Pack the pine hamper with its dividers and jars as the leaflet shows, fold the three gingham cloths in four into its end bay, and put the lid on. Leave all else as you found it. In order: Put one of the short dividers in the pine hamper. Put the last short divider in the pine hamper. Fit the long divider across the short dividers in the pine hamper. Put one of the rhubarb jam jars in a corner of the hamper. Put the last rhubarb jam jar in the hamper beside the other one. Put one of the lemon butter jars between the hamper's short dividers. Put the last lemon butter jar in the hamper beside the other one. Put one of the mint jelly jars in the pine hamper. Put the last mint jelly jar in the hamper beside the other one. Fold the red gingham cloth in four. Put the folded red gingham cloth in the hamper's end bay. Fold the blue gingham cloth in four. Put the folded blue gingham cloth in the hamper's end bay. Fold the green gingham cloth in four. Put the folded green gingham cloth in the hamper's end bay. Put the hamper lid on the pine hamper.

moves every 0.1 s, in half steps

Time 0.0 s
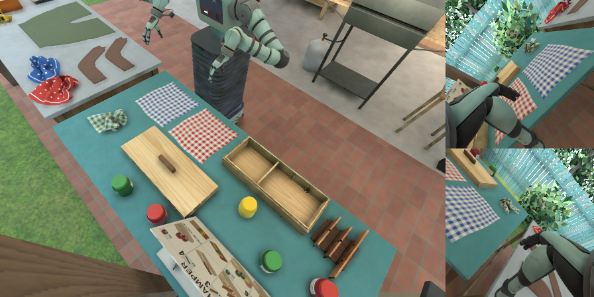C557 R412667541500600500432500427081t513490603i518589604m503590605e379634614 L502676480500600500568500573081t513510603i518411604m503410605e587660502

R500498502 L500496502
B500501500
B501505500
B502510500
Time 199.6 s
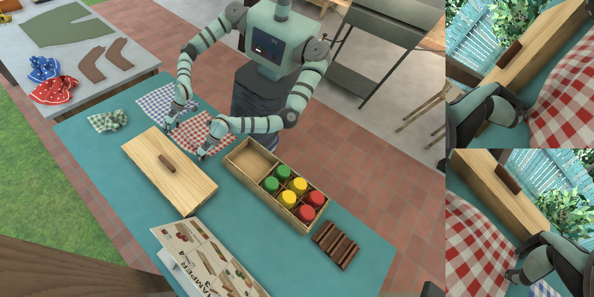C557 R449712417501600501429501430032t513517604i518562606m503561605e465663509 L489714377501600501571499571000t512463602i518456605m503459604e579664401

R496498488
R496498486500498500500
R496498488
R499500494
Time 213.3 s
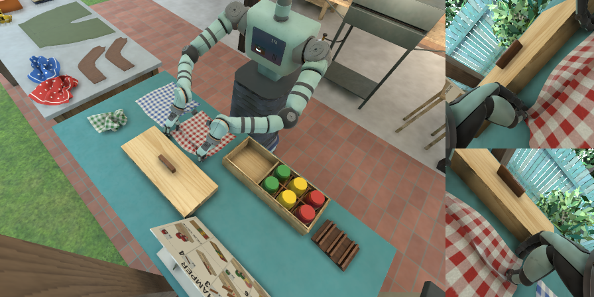C557 R449714414501600501430501428031t513519604i518563605m504563605e467664505 L489714377501600501571499571000t512462602i518456605m503459604e579664401

Rt501510498m500496499
R500502502t500508499i500493499m500496500
Rt500504499m500497500
Rt499500501i500497500
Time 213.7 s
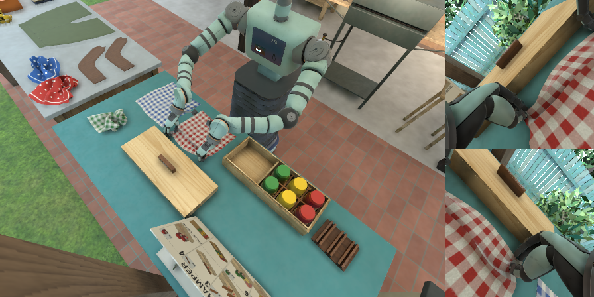C557 R449714414501600501430501428014t514530602i518555604m504558604e467664505 L489714377501600501571499571000t512462602i518456605m503459604e579664401

Rm500498500
Rt500498501
Rt500501500i500498500m500498500
R503502504t500504499i500495499m500497500
Rt500505499m500497500
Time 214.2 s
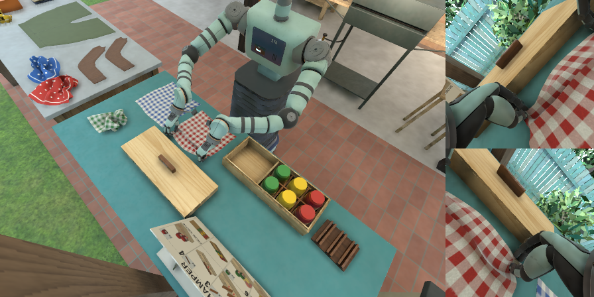C557 R449714414501600501430501428012t513530603i518553604m504555604e467664505 L489714377501600501571499571000t512462602i518456605m503459604e579664401

R502502502t500506498i500494499m500497500
Rt500505498m500497499
Ri500496499m500497500
hold
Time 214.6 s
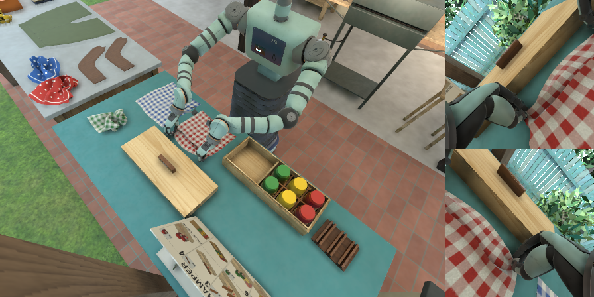C557 R449715414501600501430501428002t513535601i518548603m504551604e467664505 L489714377501600501571499571000t512462602i518456605m503459604e579664401

Rt500502500
Rm500499500
R502502502t501503500
Ri499497499m500498500
hold
Rt501503499
Ri500496499
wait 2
R505496505t501505499i500495499m500499500 L503494504t505475486i497520490m501507496
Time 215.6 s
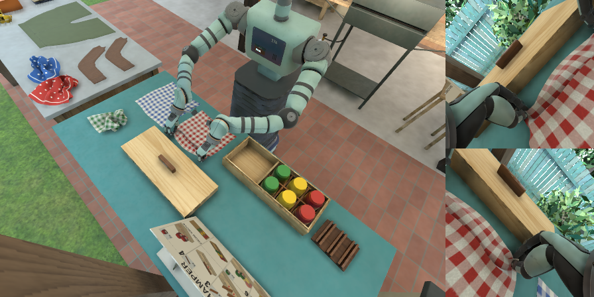C557 R449714414501600501430501428000t513536602i518547604m504549604e467664505 L489714377501600501571499571000t512462602i518456605m503459604e579664401

R507492507498500502500t501505498 L507488507498500502500t504479490i498517492m501506497
R510482511t501506498m500498500 L512478511t504482492i498515493m500505498
R514472514496500503500i499494498m500498500 L514470514496500503500t503484493i498514494
R517466518495500505500 L519466518495500505500t503485494i499513495m500504498
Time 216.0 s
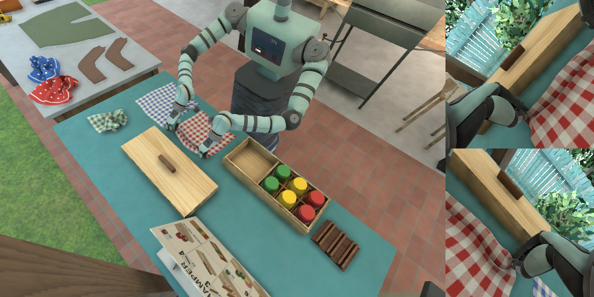C557 R452711416499600498430498428000t513536602i517547604m504547604e465664508 L491709379498600499571502571000t511463603i518456606m503459604e583664399

R519464522495500505500t501507498m500498500 L521464521495500505500t503486494
R523464523495500505500i500494498 L525466521495498505500t503487494i498512495
R524468525495500507500 L525470523495498507500t502487495i496510496m500504498
R524472525495500507500t501507497i500493498m500498499 L528472526493500507500t502488495
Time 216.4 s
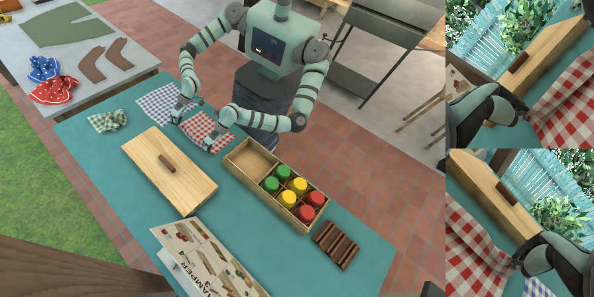C557 R455704420495600494430492429000t513536602i517547604m504546604e463665514 L495703383494600495570508571000t512463603i519457606m504458605e589666397

R526474527493500507500 L530474528493500507500
R528478530493498507500 L530478528493500507500
R529482532493498507500t501508497 L530484530493500507500
R531486532491500507500e498508527 L533488532491498507500e528510500
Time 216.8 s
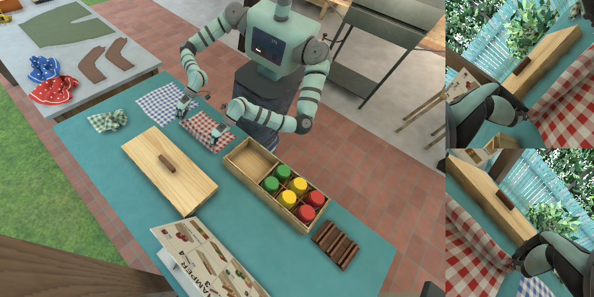C557 R462700427489599488432483429000t512536602i518546605m504546604e462667520 L502699390488599488569517570000t511463603i517456606m503458604e596669397

R531492532491500507500 L533492532491498507500
R533496532493500507500i499493497 L535498532493500507500t503489496
R531502534493500509500 L533502532493500507500
R531508532491500509500 L532508530491498507500
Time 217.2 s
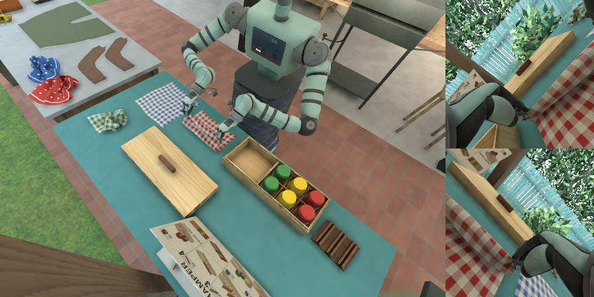C557 R468700434482597481433474430000t512536602i517546605m504546604e463670527 L509699396482597482567526570000t511463604i517456606m503458604e603672398

R529512532493500507500 L532512530491498507500
R528518530493500507500 L530518530493500507500
R528522528493500507500e509516525 L528522528493500507500
R526526525493498507500 L526526525493500507500
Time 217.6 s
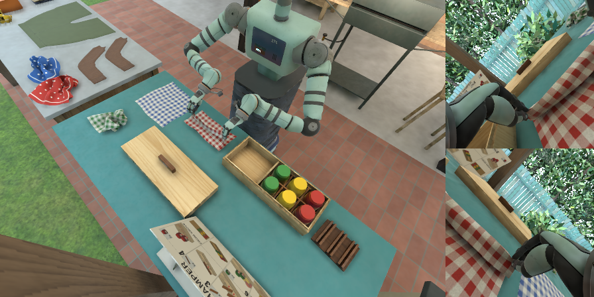C557 R474704440477594475435467432000t512536602i517546605m504546604e465675533 L515703402476594476565534568000t511464604i517456606m503458604e610678402

R521528523495498507500 L523528523493500505500e522514511
R519526520495500505500 L521528519495498505500e517512510
R514522516497500505500 L516524516496498503500
R512518513498500502500 L512518511498500502500t503488495
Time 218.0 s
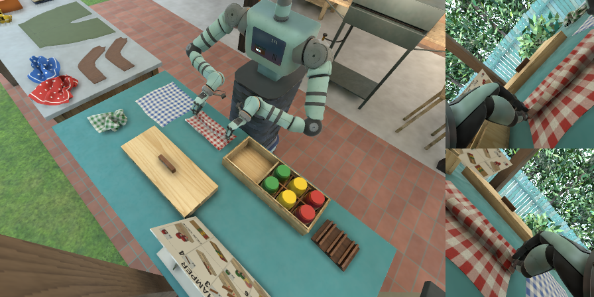C557 R477710444474592472437462433000t512536602i517546605m504546604e468679538 L519709406474592472563538567000t511464604i517457606m503458604e614681405

R507510507 L507510507498500502500
R505504503498500500500
hold
hold
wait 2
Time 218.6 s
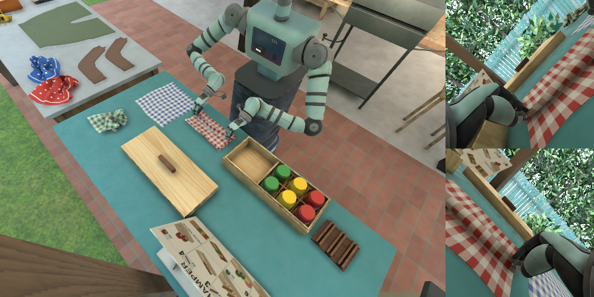C557 R478711444474592471437461433000t512536602i517546605m504546604e469679539 L519711406473592472563539567000t511464604i517457606m503458604e615682405

hold
L502498500
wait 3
Rt502507498 Lt503489496i500510496m500503499
Rt501500500i500499499m500503501 L502496502t502497498i500502498m500497500
R502496502t501489501i501507500m500510501 Lt502509500i501488501m500488501
Rt501484502i501512501m500513502 Lt501516501i500486500m500484501
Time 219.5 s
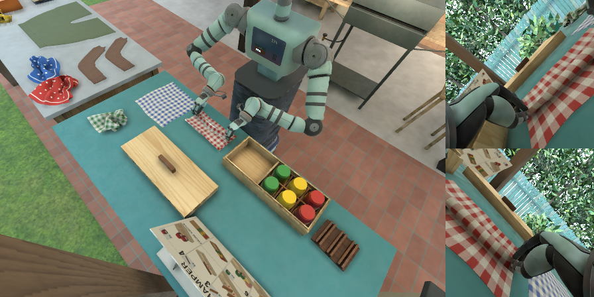C557 R478711444474592471437461433007t513532603i517550604m504551605e469679539 L520711406473592472563539567004t512467603i518451606m503451605e616681405

Rt500485502m500510501 Lt501517501i500486499m500486500
Lt500510501i500492499m500492500
Li500497500m500497500
hold
hold
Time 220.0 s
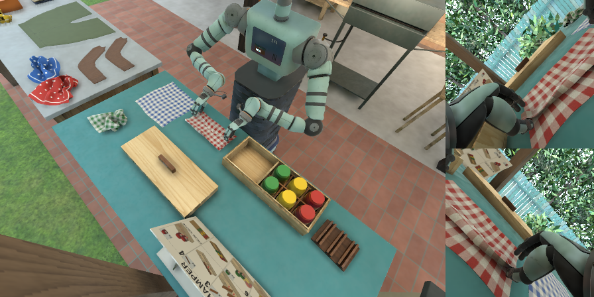C557 R478711444474592471437461433027t513520605i518559606m504559605e469679539 L520711406473592472563539567027t513480605i518441606m503441605e616681405

hold
R500496502
R503494504 L503494504
hold
R505494503500500502500 L505494503
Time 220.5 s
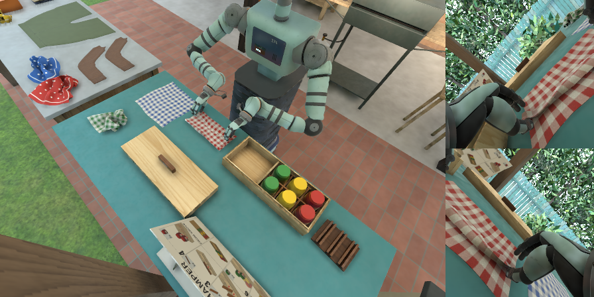C557 R478711445474592471437461433027t513520605i518559606m504559605e469679539 L520710406473592472563539567027t513480605i518441606m503441605e616682405

R505492505 L505492505
R505490505 L505492505
R505490505t500498500i500503500m500503500 L505492505t500502500i500497500m500498500
R507488505t500496500i500504500m500504500 L507490507t500504500i500496500m500496500
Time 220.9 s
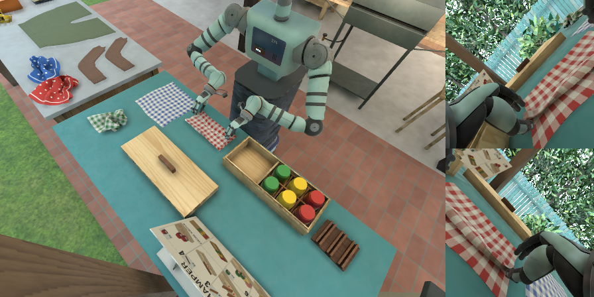C557 R479709446473592472437461433029t513519605i518560606m504560605e469680540 L521709407473592472563539567029t512481605i518440606m503440605e616682406

R507486507i500504500 L507486507
R507486509 L507484509
R507486509 L509486509
R507486509 L509486507
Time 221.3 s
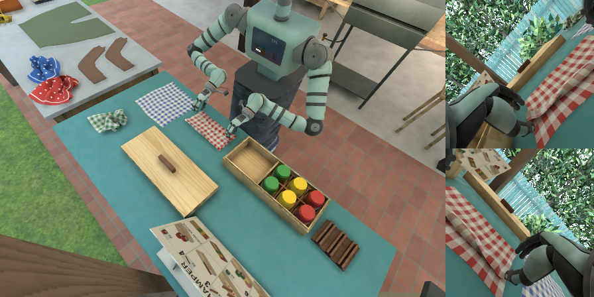C557 R480706447473592471437461433035t512516605i518563606m504563605e469680540 L522706409473592472563539567035t512484605i518437606m503437605e617682406

R507488507 L507488507
R507490505 L505492505
L503494504
Re495494495
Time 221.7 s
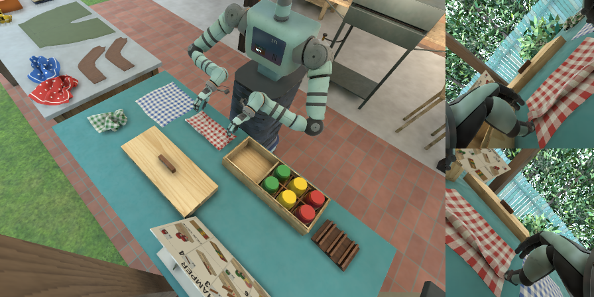C557 R481705448473592472437461433035t512516605i518563606m504563605e470681541 L523705410473592472563539567035t512484605i518437606m503437605e618683407

hold
hold
R500496500505500495500i500499500 L498498500504500497500
R500496498509500493500t500494500i500505500m500505500 L496496499507500493500t500505500i500495500m500495500e487492492
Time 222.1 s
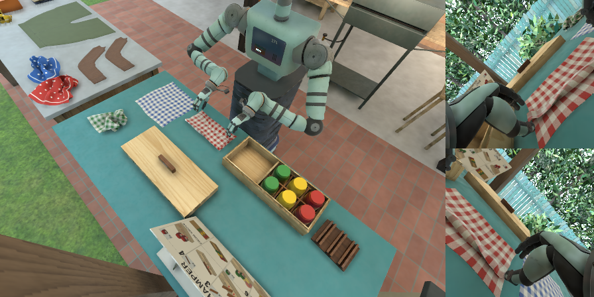C557 R481705448475593474436464432035t512516605i518563606m504563605e469680540 L523705410475593474564536568035t512484605i518437606m503437605e617683407

R499498492514500486500t500491500i500509500m500509500 L493496495514500486500t500509500i500491500m500491500
R499498490521500479500 L491498493521500479500
R498496488525500476500 L489498493525500476500
R498496488525500476500 L487498494527500476500
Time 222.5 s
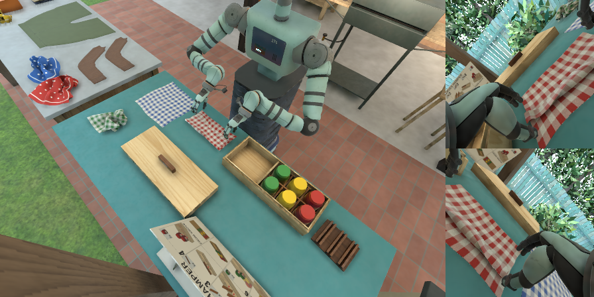C557 R481706446490599490432485428052t512507605i518572606m503571605e469680535 L521706408490599489568515572052t512493605i518429606m503428605e611681405

R498498488525500476500e493486461 L487496492527500474500
R498498488525498476500 L487496494525500474500
R498496488525498476500 L489498493525500476500e458482488
R498498488525500476500 L489502493525500478500
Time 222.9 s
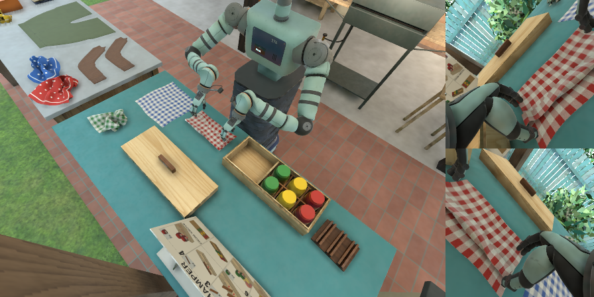C557 R481706444508599509433512427053t512507605i518572606m503572605e468677526 L518706407508599509568488572052t512493605i518428606m503428605e602679404

R499504490519500479500 L491506495520500481500
R499508494516500484500 L494508497514500486500
R500512498513500490500 L498512500511500490500
R502514500507500493500 L502514502507500493500
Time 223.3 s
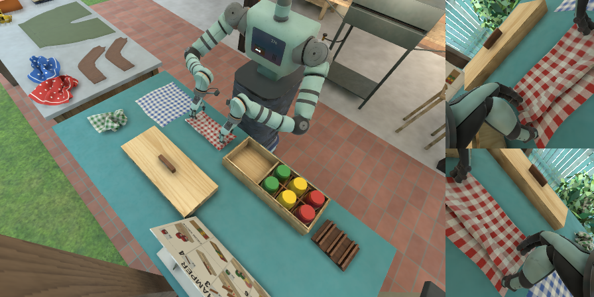C557 R481709442518596521435528430053t512507605i518572606m503572605e468675521 L517709407518596520566473570052t512493605i518428606m503428605e597677403

R507510505503500495500 L509510507503500495500
R510506511502500498500 L514504512502500498500
R514502516 L517500518
R519498522 L519498522
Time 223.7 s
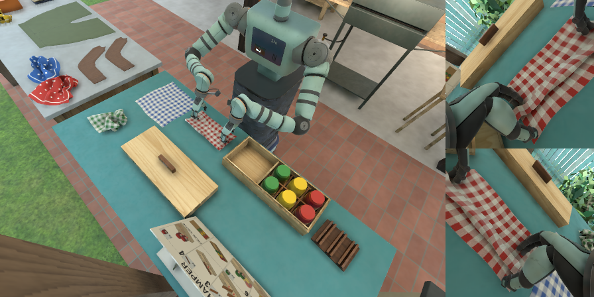C557 R483711445520596522435530430053t512507605i518572606m503572605e468676522 L520711410520596521566471570052t512493605i518428606m503428605e599678403

R521496523 L521496523
R521496523 L524496525
R521498523502500500500 L524496525
R524498525 L521498523
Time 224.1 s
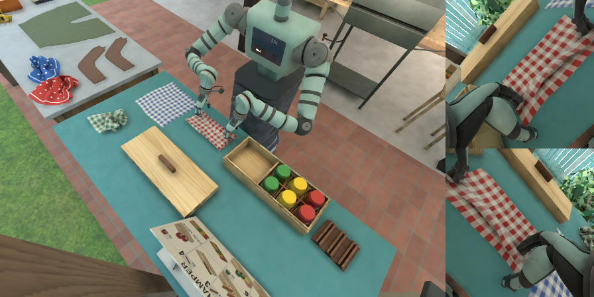C557 R488710450520595522435530430053t512507605i518572606m503572605e468677525 L525710415520596521566471570052t512493605i518428606m503428605e602679404

R524496525 L521498523
R521494521498500500500 L521494523
R517486518496500503500 L519486522497500505500
R514476516493500507500 L516476516493500507500
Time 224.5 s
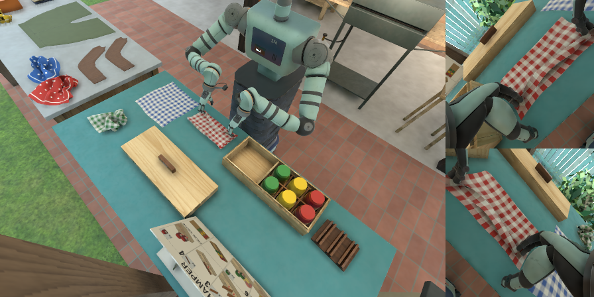C557 R492709454519596520435527429053t512507605i518572606m503572605e468677528 L529709419517597519566474570052t512493605i518428606m503428605e605680404

R512468513489500512500 L512468513489500510500
R507464509489500512500 L507462509487500512500
R505468505491500509500 L505468505491500509500
R505478503493500505500 L503478504495500505500
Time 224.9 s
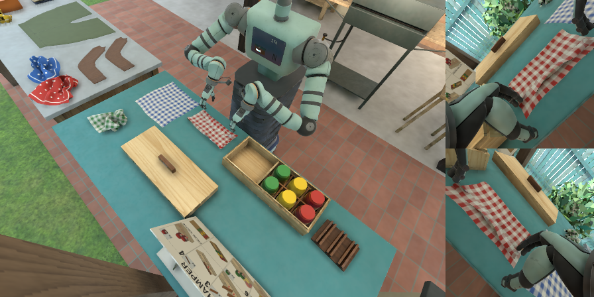C557 R493702456511599512433516428053t512507605i518572606m503572605e467676529 L530702420510599512568484572052t512493605i518428606m503428605e606679403

R502488502496500503500 L502488502496500503500
hold
hold
R493500495t500502500i500498500m500497500 L493500495t500498500i500502500m500503500
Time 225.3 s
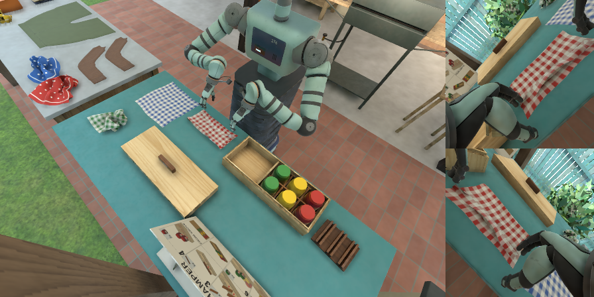C557 R493702455510599511433515427053t512507605i518572606m503572605e466676529 L530702420510599511568486572052t512493605i518428606m503428605e606679403

R484502486498500502500t500504500i500496500m500495500 L486502484498500502500t500496500i500504500m500505500
R472504474495502505500m500495500 L474504469495500505500m500505500
R461508465493502507500t500504500i500496500 L464506458493502505500t500496500i500504500m500504500
R454508460493502507500t500502500i500499500 L457508453493502505500t500499500i500502500m500501500
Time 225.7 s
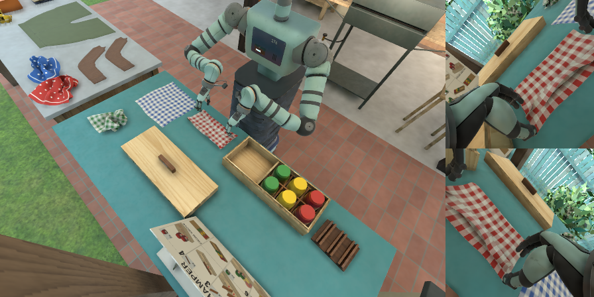C557 R485704449507599508432511428044t513511605i518568606m504567605e466676528 L523704413507599507569490572043t512489605i518433606m503434605e605678402

R452510458493502507500t501506499i500496499m500497499 L455510450493502507500t501494499i500505499m500502499
R454510460493502507500t500500499i500499500m500499500 L457510449493502509500t500500499i500501500m500501500
R456510462493502507500t500505500i500496500m500498500 L459510453493502507500t500495500i500504500m500503500
R463510469493502505500t500499500i499500500m500501500 L466510460495502505500t500501500i500499500m500500501
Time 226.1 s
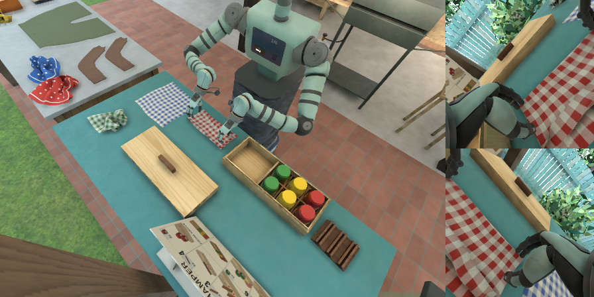C557 R475707440503600504430505429038t513515604i518565605m504565605e466675525 L513707402504600503570496571037t513486604i518436605m503436605e601676401

R470512476495500505500 L471510468497500505500
R480512485i500501500m500501500 L481512478497500505500m500499500
R489512491496500503500t500499500 L488514487
R495512497 L495514495
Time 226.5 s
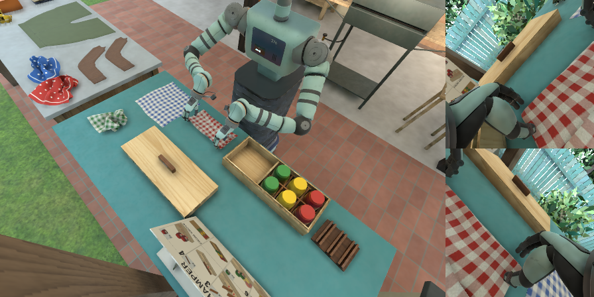C557 R471710436501600501430501429040t513513604i518565605m504566605e466674524 L509710397502600501570498571040t513487604i518435605m503435605e599675401

R500514500 L500512498
R502514502 L502512502
R502510502 L502512502
R502506502 L502508502
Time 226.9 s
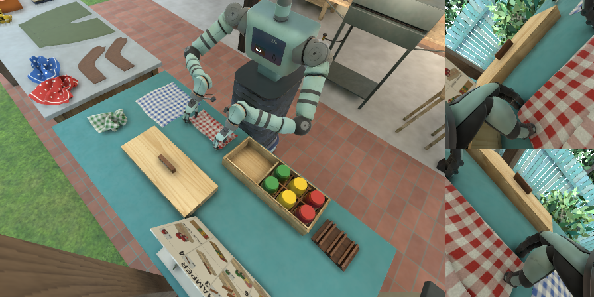C557 R471713436501600501430501429040t513513604i518565605m504566605e467675525 L509713397502600501570498571040t513487604i518435605m503435605e599676402

R502504502 L502504502
hold
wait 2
R500498500 L500498500
L500500500
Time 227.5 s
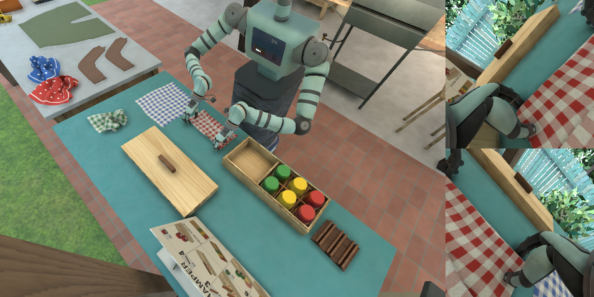C557 R471714436501600501430501429040t513513604i518565605m504566605e467676525 L509714397501600501570498571040t513487604i518435605m503435605e599677402

Lm501499500
L502500502
R502500502t500502500i500499500 Lt500498500i500501500m500501500
R505500503t500506500i500496500m500498500 L503502504t500493500i500504500m500502500
R505500505t500510499i500493499m500497499 L505502505t500489499i500507500m500504500
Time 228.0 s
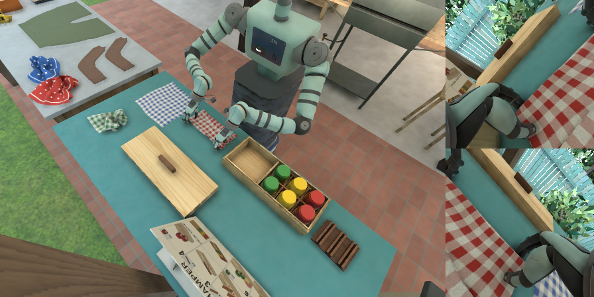C557 R471714436500600501430501429038t513514604i518565605m504565605e467676525 L509714397501600501570499571038t513486604i518435605m504435605e599677402

R505500505t501512498i500492499m500496499 L507502505t501488498i500508499m500504499
R505500503t501509499i500494499m500496500 L505502505m500504499
R505498503t501508499i500494499m500495500 L505500505t501491498i499507498m500505499
R505498505t500507499i500495499m500495500 L505500505t500494499i499506499
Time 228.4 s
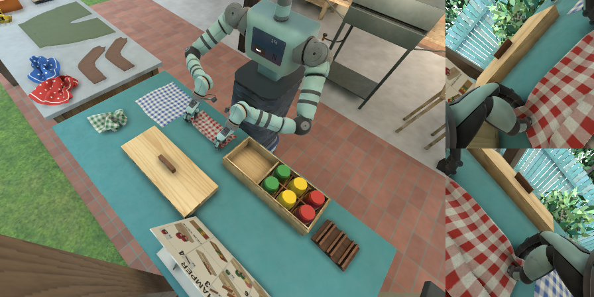C557 R472714437501600501430501429022t513525603i518557604m504561605e468676525 L510714398501600501570499571022t514475603i518441604m504440604e600677403

R505500505i500495499m500495499 L507500505m500503500
R505498505t500505499i500496500m500496500 L507500505t500497500i500503500m500503500
R505498505t500504499i500496500m500497500 L505500503t500497500i500503500m500503500
R505500505t500504499m500497500 L505502505t500497500i500503500m500503500
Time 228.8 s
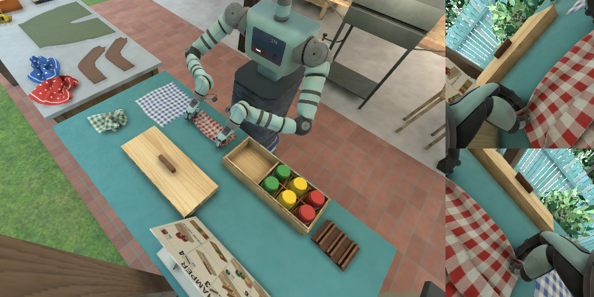C557 R473714438501600501430501429009t514532602i518551604m504555604e468677526 L511714398501600501570499571011t514470602i517447604m504445604e601678403

Rt500503499i500497499m500497499 L505502505t500497500i500504500m500503500
R505500505t500503500m500497500 L507502505t500497500m500503500
R505500505i500497500m500497500 L507502505t500497500i500504500m500503500
R505498505t500503500 L507502505t500497499i500504499m500503500
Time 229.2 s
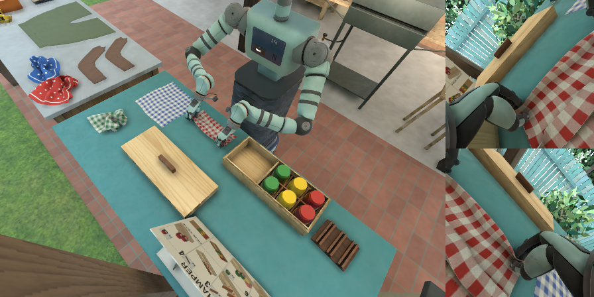C557 R473714439500600501430501429004t514534602i518549604m504552604e468677527 L512714399501600501570499571004t514466602i517450604m504448604e601678403

R505500505i499496499m500498500 L505500505t500497499i500504499m500503500
R506500503t500504499i499495499m500497500 L505502505i500504499
R507500505 L505500505m500502500
L505502505t500497500
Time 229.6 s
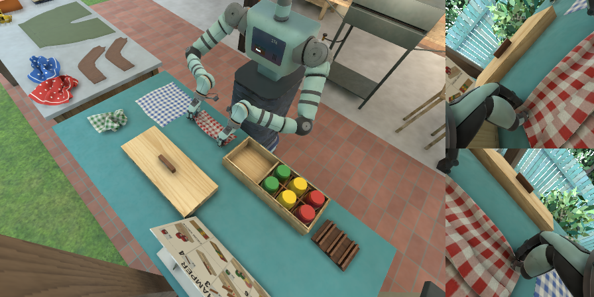C557 R474714439500600501430501429001t513535602i517548604m504550604e468677527 L512714400501600501570499571001t514465602i517452604m504451604e602678403

Rt501504499i500495499m500498500 Lt500497499i500504499
Rm500498499 Lm500501500
Rt501505498 L502500502t500496499i500505499m500502500
R502502502i500494498m500498499
hold
Lt500495498i500505498m500502499
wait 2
R502498502 L502496502
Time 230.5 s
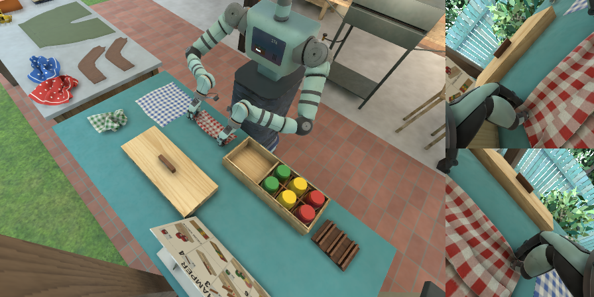C557 R474714439500600501430501429001t514535602i518547604m504548604e468678527 L513714400501600501570499571000t514465602i518452604m504452604e602678403

R503492504 L505490503
R505482505 L507480505500498502500
R505472507 L507472507
R507466507500498500500t500506498 L509466509
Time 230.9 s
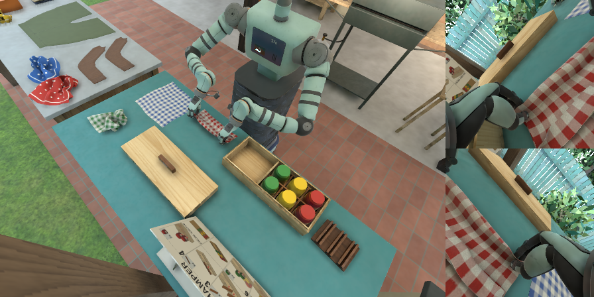C557 R475710440501600501430501429001t514535602i518547604m504548604e468677528 L514710401500600501569499572000t514464602i518452604m504452604e603678403

R507464507 L510464511498500502500
R507462509 L510462511
R507460509 L512460511500498500500
R507458509500498500500 L514458512
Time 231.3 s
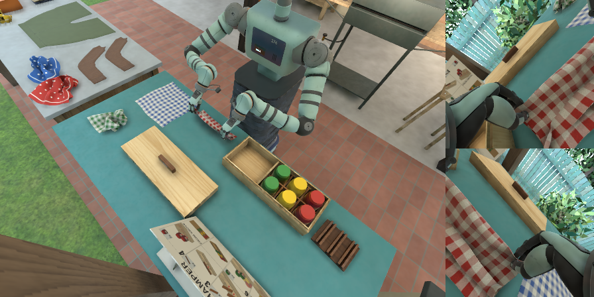C557 R476702442501600501431501428001t514535602i518547604m504548604e467676527 L516702403499600501569500572000t514464602i518452604m504452604e603677402

R507456509 L514458514
R509458509500498500500 L512460513500498498500
R509462509 L512462513
R505470507 L509470509500498500500
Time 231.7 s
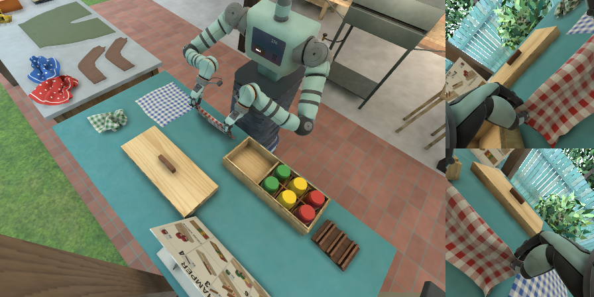C557 R478694444501600500432501427001t514535602i518547604m504548604e465673526 L518694406500600500568500573000t514464602i518452604m504452604e602676402

R505480505 L507480505
L503490504
hold
hold
hold
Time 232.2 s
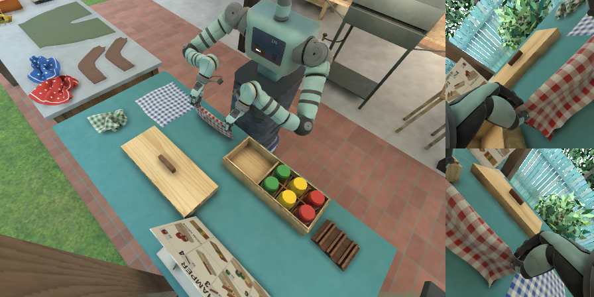C557 R478693444501600501432501427001t514535602i518547604m504548604e465673526 L519693406500600501568500574000t514464602i518452604m504452604e601676401

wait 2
R498498498 L500498498
R493500493502498500500 L495502495502500498500
R486504486504498497500 L488506487503500495500
R481506482503500495500 L481508480503500495500
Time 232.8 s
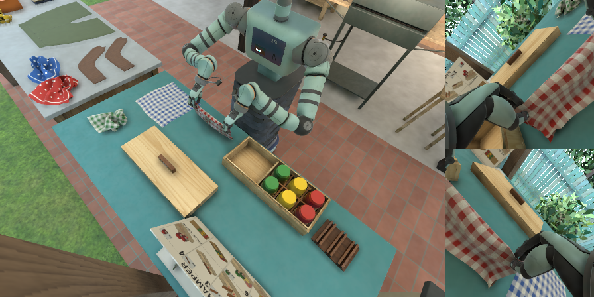C557 R476694442502600502432503426001t514535602i518547604m504548604e464672524 L517694405502600502568497573000t514464602i518452604m504452604e600675401

R481508478503500495500 L479510479505500495500
R481512478505500495500 L481510478505500493500
R481514480505500495500 L483514478505500495500
R481516482505500495500 L483518482505500495500
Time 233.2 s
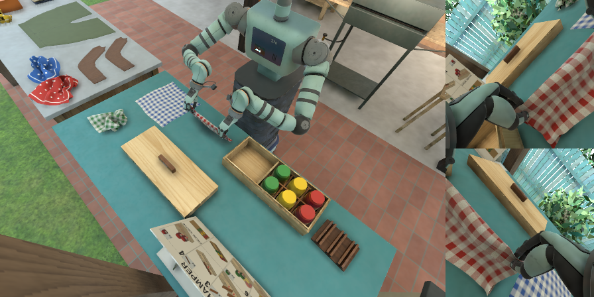C557 R472697437506600507432509427001t514535602i518547604m504548604e465671521 L513697400506600506568491573000t514464602i518452604m504452604e596674401

R484520484505500493500 L484520484505500495500
R484524484505500493500 L486522484505500495500
R486524484505500495500 L488524484507500495500
R488522485505500495500 L488524485507500495500
